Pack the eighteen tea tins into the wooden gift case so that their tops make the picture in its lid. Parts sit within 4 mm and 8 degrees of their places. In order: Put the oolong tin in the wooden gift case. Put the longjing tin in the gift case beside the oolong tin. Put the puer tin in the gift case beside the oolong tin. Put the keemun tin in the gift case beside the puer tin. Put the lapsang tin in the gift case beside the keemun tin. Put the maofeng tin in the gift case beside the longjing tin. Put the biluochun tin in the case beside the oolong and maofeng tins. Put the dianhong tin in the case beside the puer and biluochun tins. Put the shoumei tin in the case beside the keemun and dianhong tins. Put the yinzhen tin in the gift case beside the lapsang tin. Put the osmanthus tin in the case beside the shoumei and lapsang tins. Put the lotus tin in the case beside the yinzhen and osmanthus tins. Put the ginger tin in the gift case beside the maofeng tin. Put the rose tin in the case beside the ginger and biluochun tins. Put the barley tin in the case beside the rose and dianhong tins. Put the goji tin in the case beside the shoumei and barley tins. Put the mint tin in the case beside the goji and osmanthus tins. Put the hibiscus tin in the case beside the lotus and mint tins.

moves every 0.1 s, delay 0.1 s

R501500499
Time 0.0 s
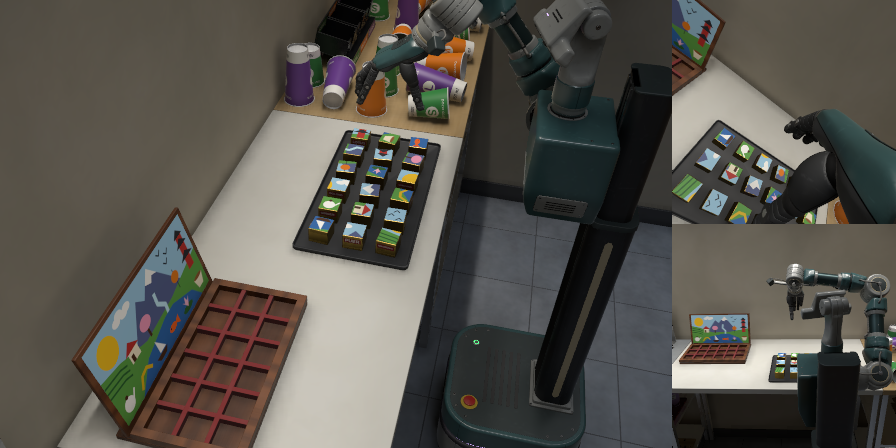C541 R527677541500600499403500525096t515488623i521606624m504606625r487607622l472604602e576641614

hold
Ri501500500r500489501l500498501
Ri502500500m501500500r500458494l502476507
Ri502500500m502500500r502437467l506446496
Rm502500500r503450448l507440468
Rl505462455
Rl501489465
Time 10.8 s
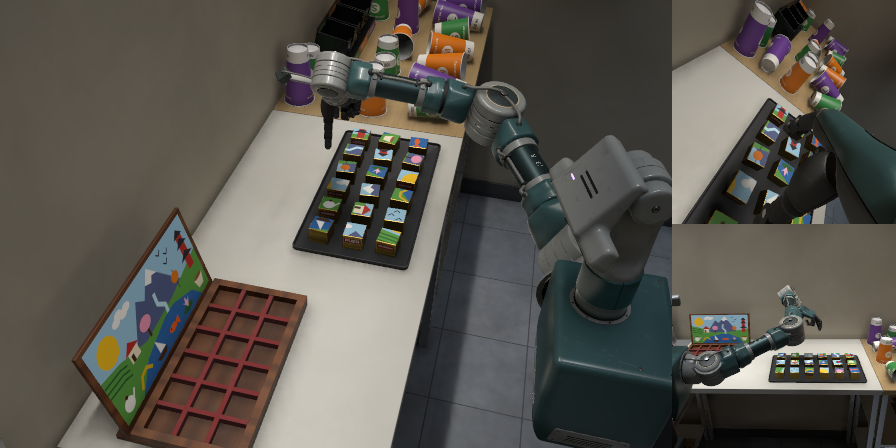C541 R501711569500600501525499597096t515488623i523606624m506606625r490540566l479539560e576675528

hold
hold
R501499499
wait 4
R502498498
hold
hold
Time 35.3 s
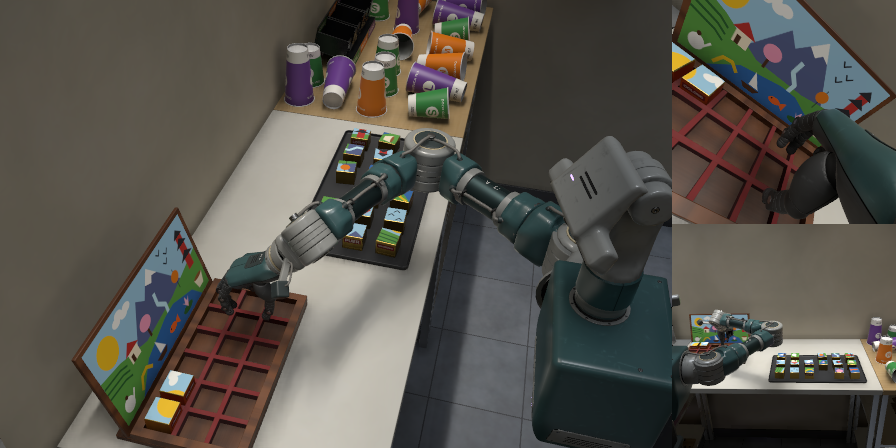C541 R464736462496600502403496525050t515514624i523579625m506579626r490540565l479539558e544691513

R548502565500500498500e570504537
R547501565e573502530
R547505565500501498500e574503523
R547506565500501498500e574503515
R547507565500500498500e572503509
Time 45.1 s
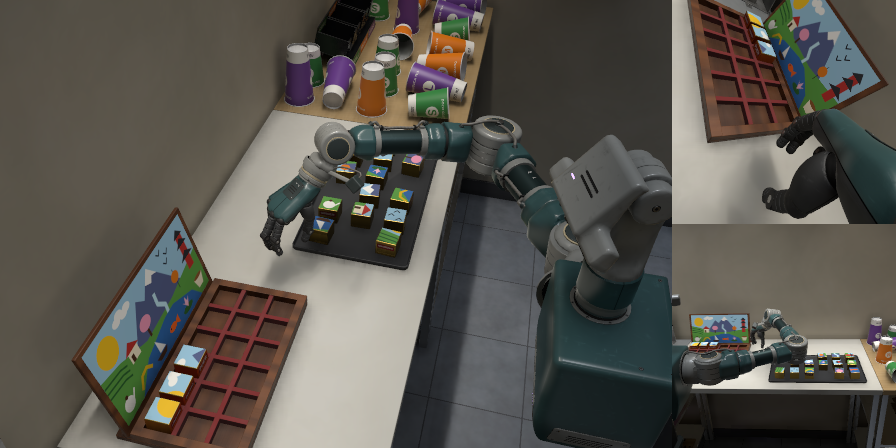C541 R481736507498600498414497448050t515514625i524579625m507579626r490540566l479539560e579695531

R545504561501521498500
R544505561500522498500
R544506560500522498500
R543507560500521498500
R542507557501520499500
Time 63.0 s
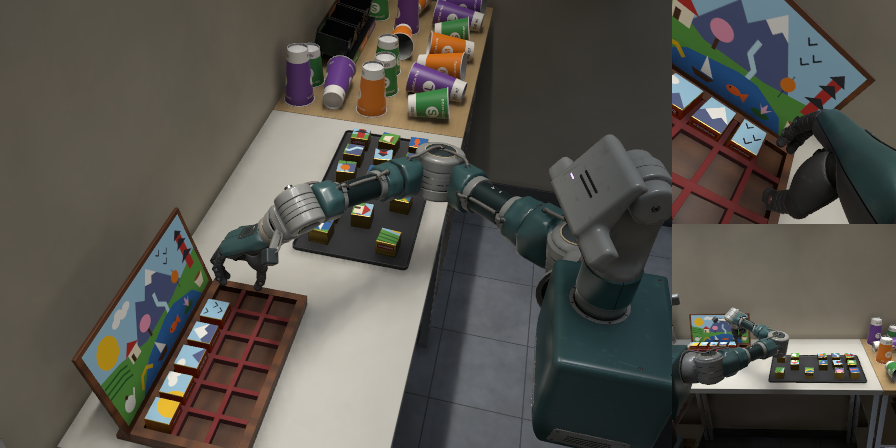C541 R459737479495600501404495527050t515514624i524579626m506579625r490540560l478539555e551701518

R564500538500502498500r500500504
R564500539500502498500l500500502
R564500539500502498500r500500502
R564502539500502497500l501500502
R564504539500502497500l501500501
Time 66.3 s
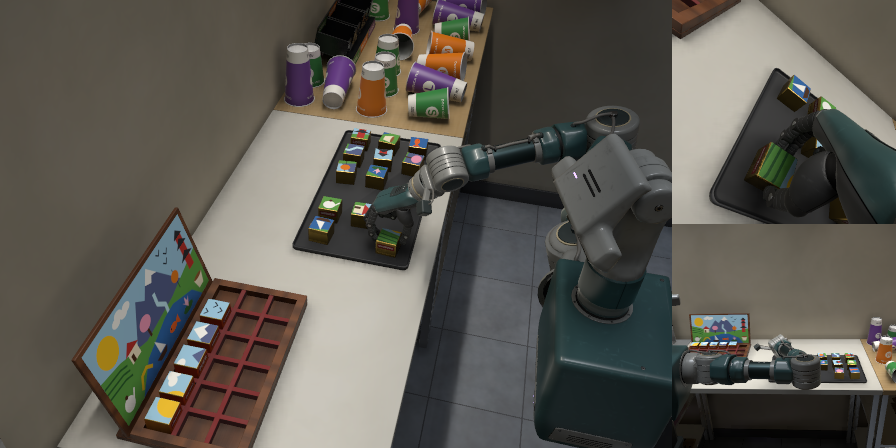C541 R530750523502600499407502535043t515516625i524575626m507575626r490541566l479539559e633686525

R499479498t501511498i499497499m500497498r500500497l500500497
R496466494500498500500t501512498i499495499m500495498
R491458486500494500500r500500497
R481460473501489501500t501511498i500493499m500493499r500500497l501501498
R472468461501484501500l501501498
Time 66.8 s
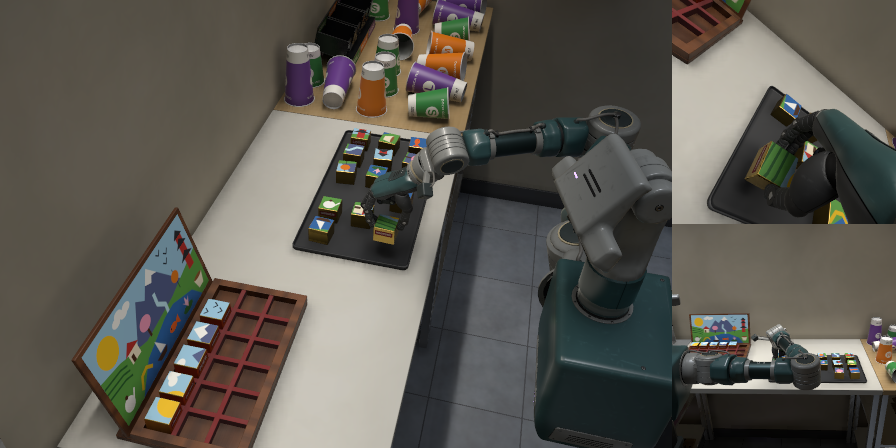C541 R528736520502600499405502531042t515518624i523575625m507575625r490540562l479539556e633687526

R463482449501480501500r500500497l501501498
R457492442501477501500r500500497l500500498
R454499438501475501500
R454500438501475501500r500501497l500500498
R455500439501475502500e432512500
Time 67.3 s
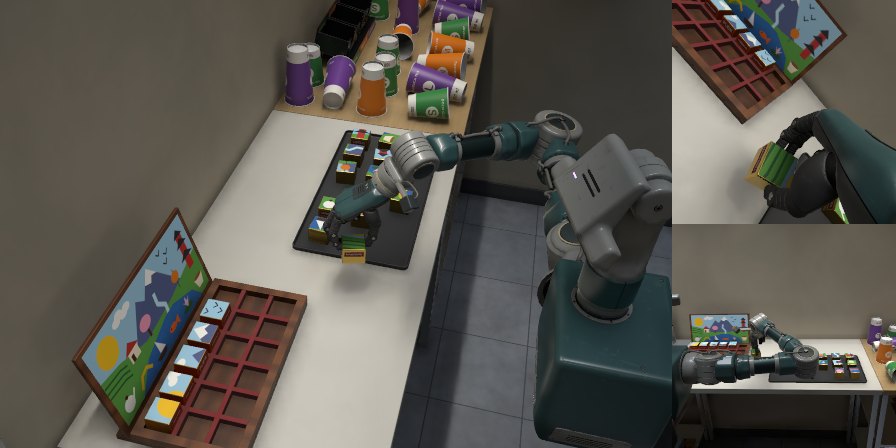C541 R508730494500600502400501493041t515518624i524574625m507575625r491540558l479540553e608693532

R456499439501475503500e433509494
R456499439501475503500r499501499l500501499e434508489
R456500439500475502500
R455499439500475502500
R456501439500475502500
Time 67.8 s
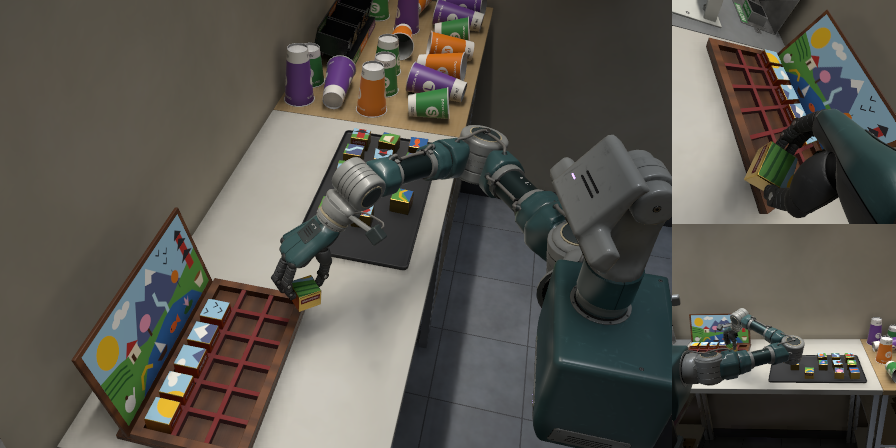C541 R485730465497600502413498451041t515518624i524574625m507574625r490542556l478541551e572699528

R456502439500475503500
R456504439500475503500
R456505440500475503500e445505454
R456506441500475503500e448504448
R458506444499477503500e453504444
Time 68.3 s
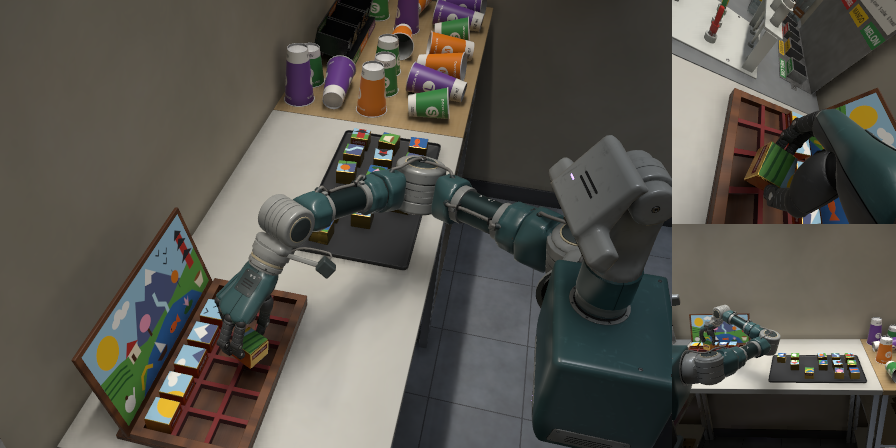C541 R462732435493600500442496419041t515518624i524574625m507574625r490542556l478541551e541703509

R462507447499479502500e459505441
R468506456500482502500e468500446
R475505466500486502500
R483503478500490501500
R490503486499494501500
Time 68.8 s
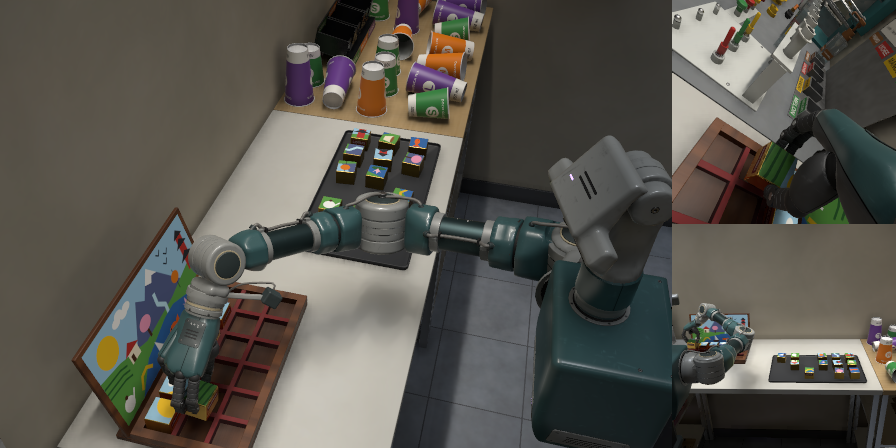C541 R445735412492600496471494404041t515518624i524574625m507574625r490542556l478541551e521703482

R496501493
hold
hold
hold
hold
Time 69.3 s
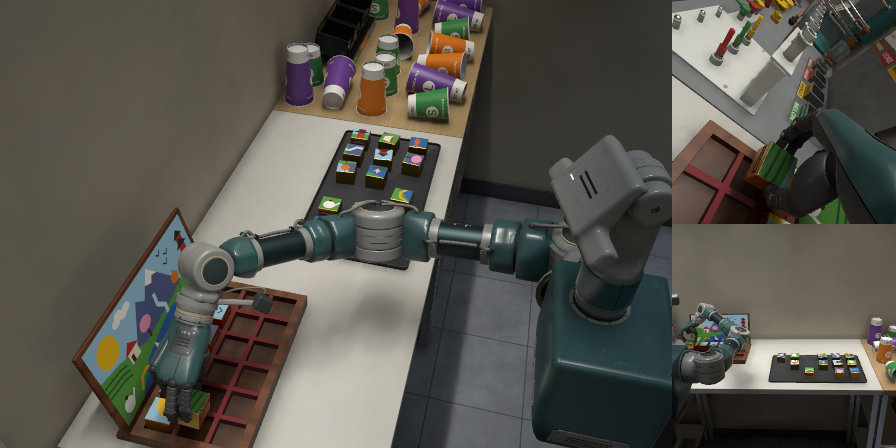C541 R443736410491599495475493403041t515518624i524574625m507574625r490542556l478541551e519703477

R501509499500500501500
R500517499
R501520500500500501500
R501515500
R504511501
R505507501
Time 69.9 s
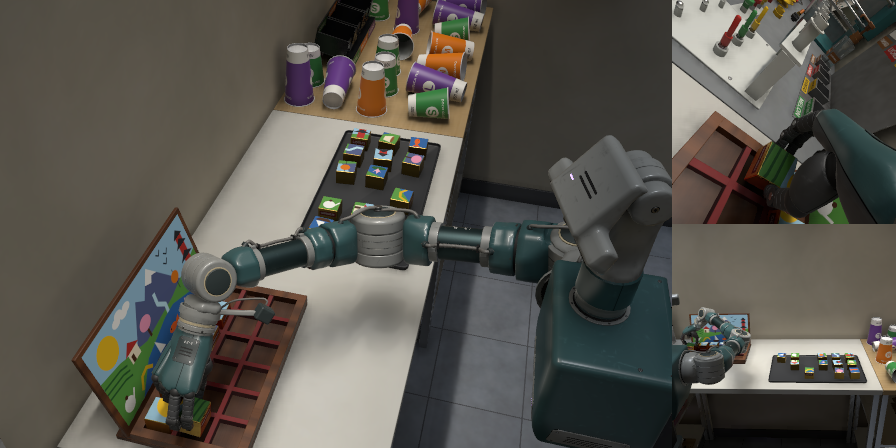C541 R443742410490599494475492404041t515518624i524574625m507574625r490542556l478541551e520707477

R504504500
R501504499500500499500
R499506498502499495500
R497508497505499493500
R498505497504500494500
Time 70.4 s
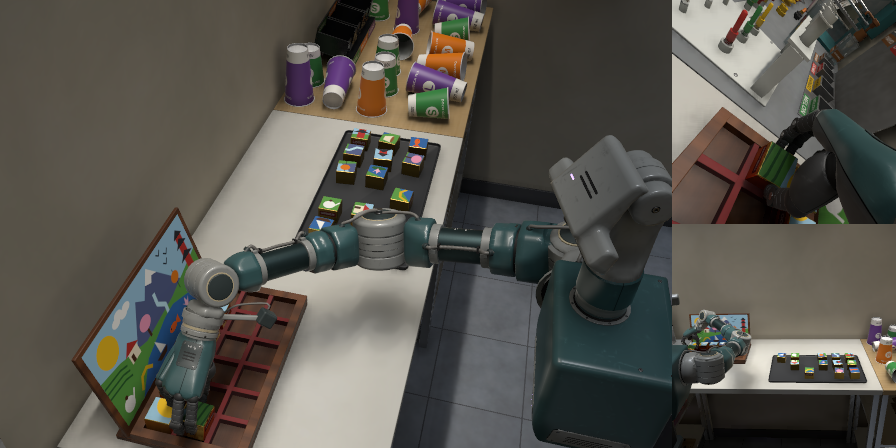C541 R443745411492600495475493403041t515518624i524575625m507575625r490542556l478541551e520709477

R500502498502500498500
hold
hold
hold
R500501498501500498500t500506499i500497499m500497499
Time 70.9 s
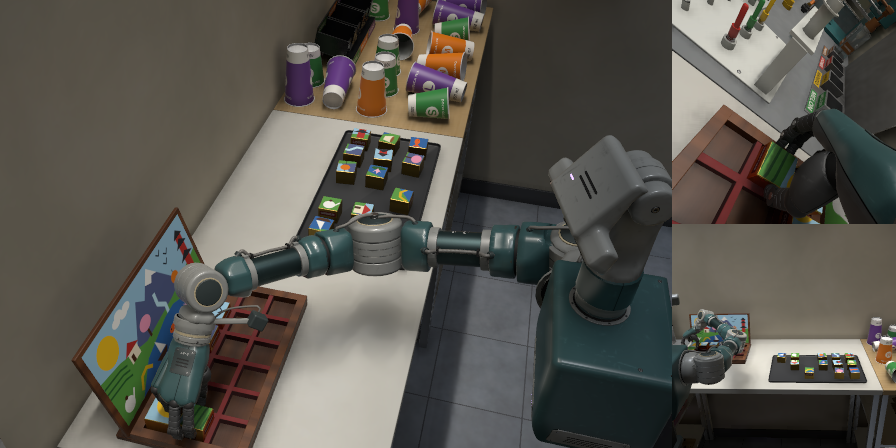C541 R443747410497600498476498403041t515518624i524575625m507575625r490542556l478541551e519707473

R500503498502500497500t500501500i500500501m500499500
R500502498502500497500t500499500i500501500m500501500
R500499499t500499500i500502500m500502500
R501491499t500498500i500502500m500502500
R503483501500502500500t500497500i500503500m500503500
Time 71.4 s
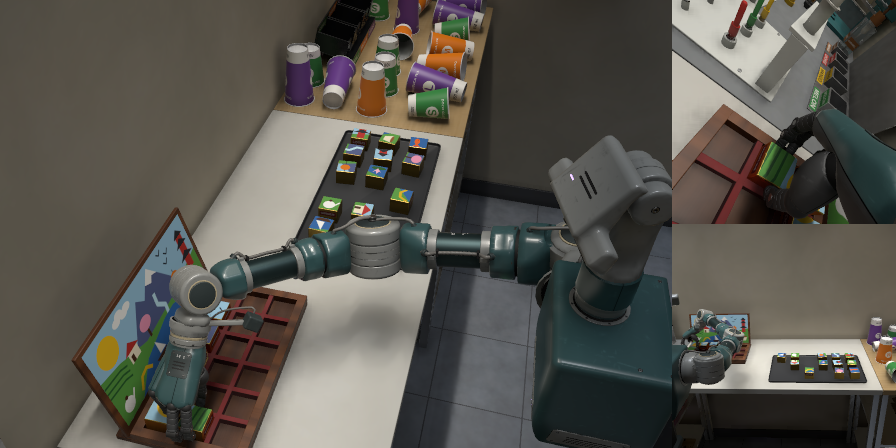C541 R442748410501600500475500403045t515516624i524576625m507576626r490542556l478541551e518706470

R507475509500507500500t500495500i500505500m500505500r500500503l500499501
R512472521500514500500t500497500r500499504l500498505e511489536
R520478537500524500500r500497505e522493556
R529488551500533500500m499501500r500499505e535496570
R535496562499540500500r500500504l501500502e546497574
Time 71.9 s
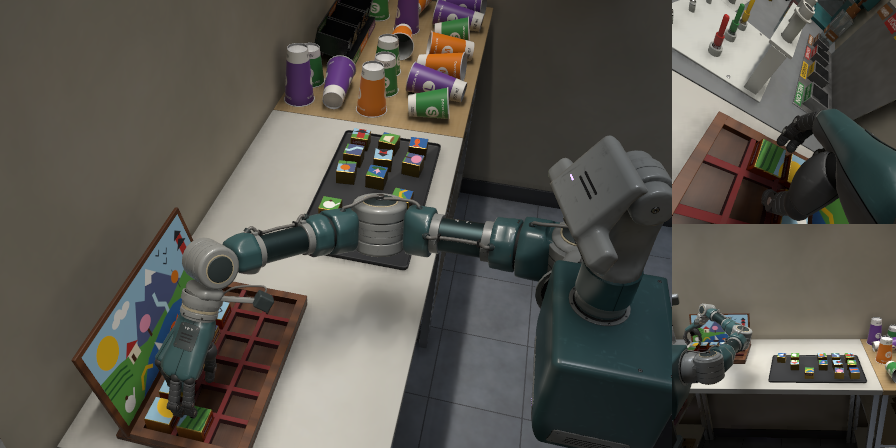C541 R446737418500600501458501409054t515512624i524582625m507582626r490541560l478540555e522702483

R538497566499544500500r500501503l501500502e552496567
R540499567499545500500r500500502e554495557
R539500566499546499500r500500502l500500502
R539501567499546499500
R539500568500546499500
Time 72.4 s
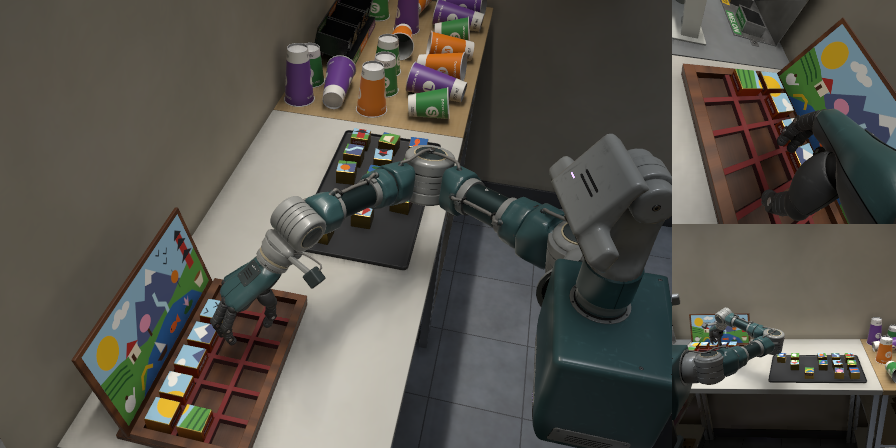C541 R465737451499600500407500462055t515512624i524582625m506582626r490540565l479539558e548700516

R539500568500546499500
R538500568500547498500e543494521
R538501568500547498500e540493517
R538502569500547498500
R539504569500546498500
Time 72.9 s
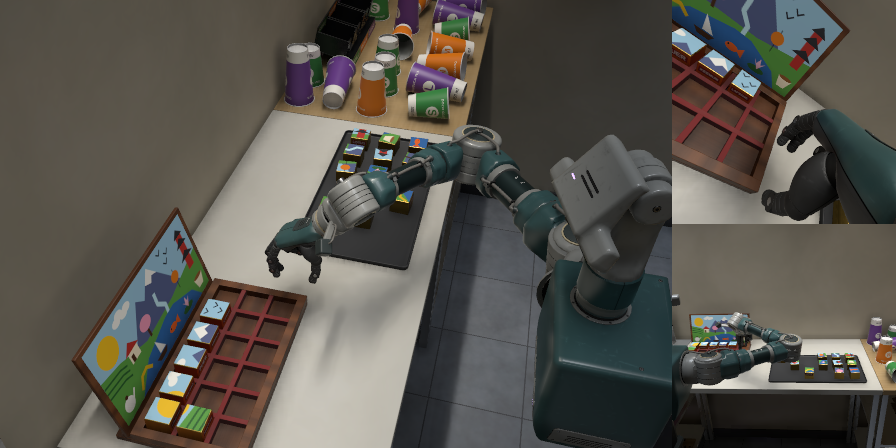C541 R486737489500600500412500548055t515512624i524582625m506582626r490540566l478539559e575697529

R538505570500547498500
R538506570500547498500
R538507569500547498500e523497504
R537507565500544499500e521496503
R534507560500541499500
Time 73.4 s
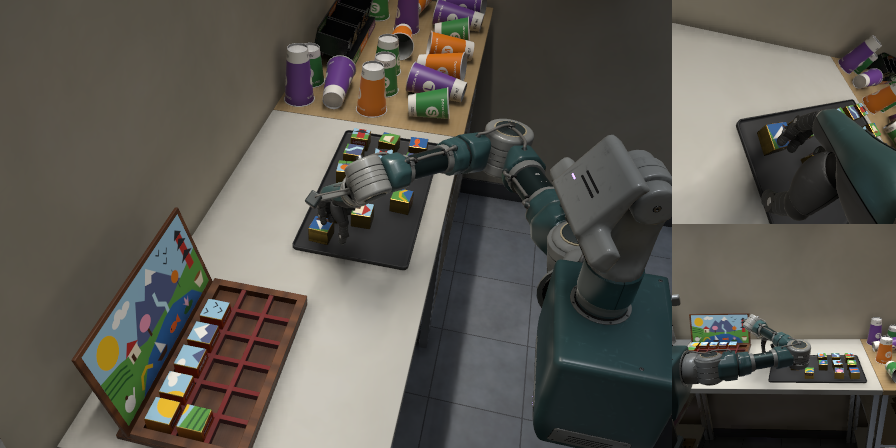C541 R503739521500600500466500594055t515512624i524582625m506582626r490540566l478539559e587697532

R529507550500534498500
R523505540500527498500
R515503526500519499500
R510502515500512500500
R505501506
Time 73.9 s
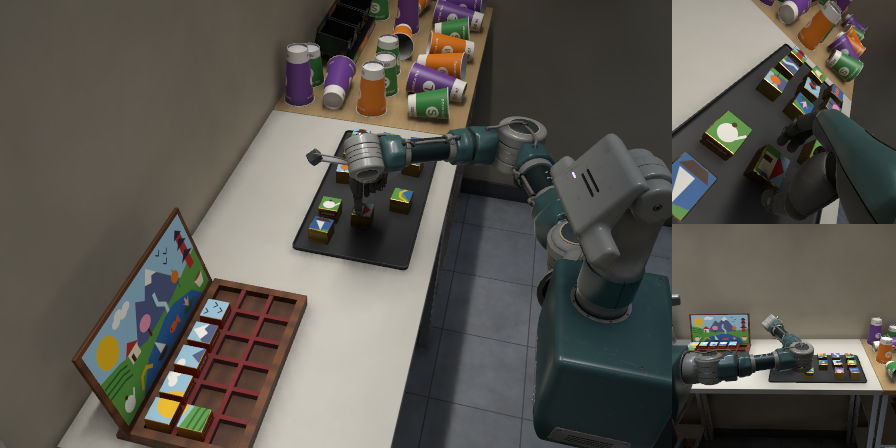C541 R516742545501600499522500598055t515512624i524582625m506582626r490540566l478539559e593697533

hold
R500499499501500500500
hold
hold
R501507499
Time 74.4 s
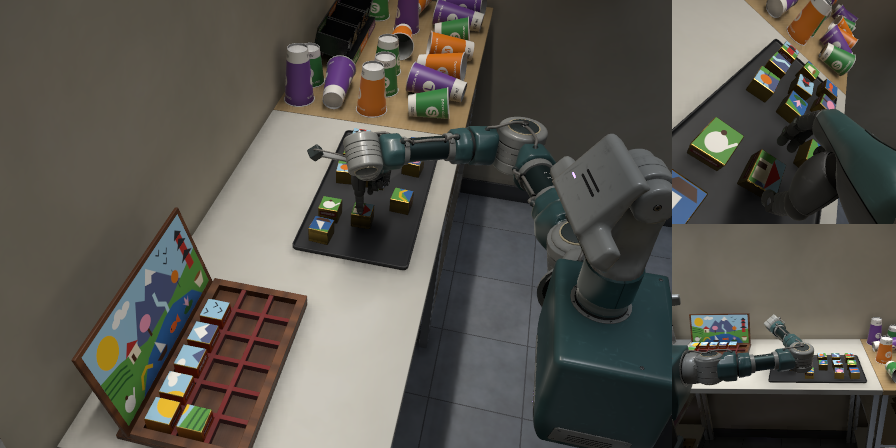C541 R517742546501600500524500597055t515512624i524582625m506582626r490540566l478539559e593697533

R501514499500501500500
R501516499
R501512499
hold
R501502499
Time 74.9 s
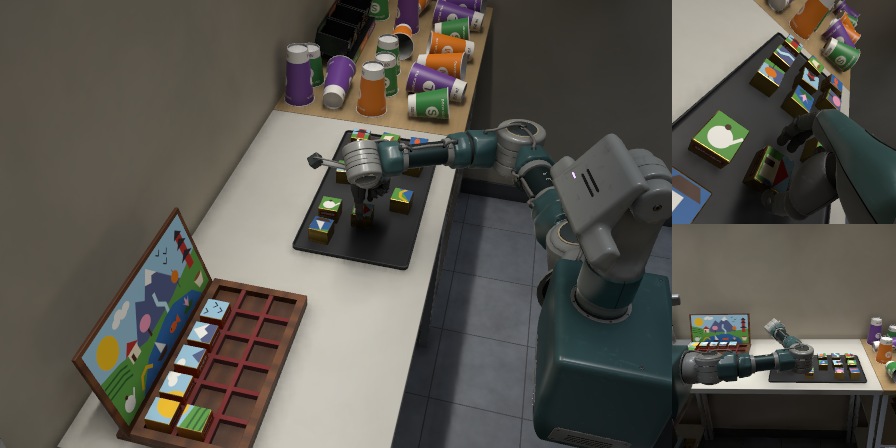C541 R517748547502600500525500597055t515512624i524582625m506582626r490540566l478539559e593698532

hold
hold
R500500498t500505500i499495500m500495500
R500501498
Rt500505500i500495500m500495500
R501500499t500504500i500495500m500495500
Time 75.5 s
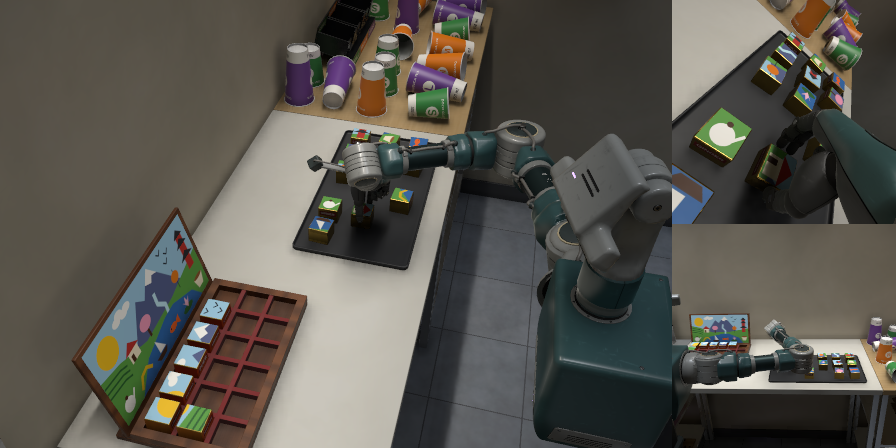C541 R517749546501600500525500597046t515516624i524577625m506577626r490540566l478539559e592699532

Rt500504500i500495500m500495500
R501498499t499500500i500499500m500499500
R501490499t500505499i500499499m500499499r500500499
R500480498500499500500t501510498i500497499m500497498r500500497l501500498
R497467492500495500500t501512498i499495499m500495498
R493459484501490500500r500500497l501501497
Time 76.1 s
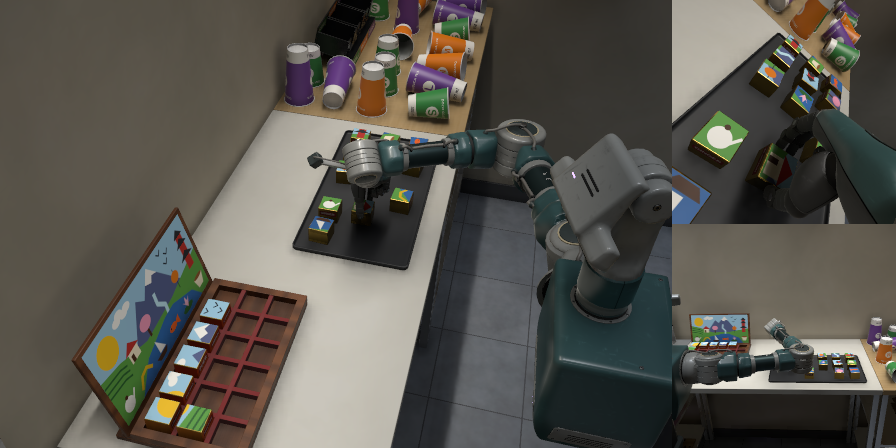C541 R517746547502600500525500597042t515518624i524575625m506575625r490540565l478539559e593698532

R485461471501480500500i499494500m500494499r500500497
R478470459501471499500l500500498e491491500
R470483446501462499500i500494499r500500497l500500498
R466492439502456500500
R464499434502453500500r500501497l500501498
